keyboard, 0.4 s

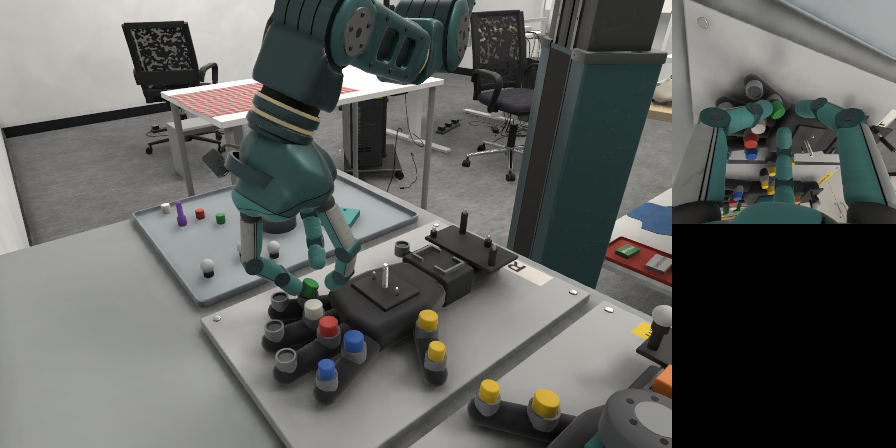R -30 265 394, 19 98 9, 88 -21 42, 30, tips 0 -24 152, 21 12 152, -20 12 152. Base. Camera 332, -1 47 88, 100 3 0

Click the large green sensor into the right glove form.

> a2 f4
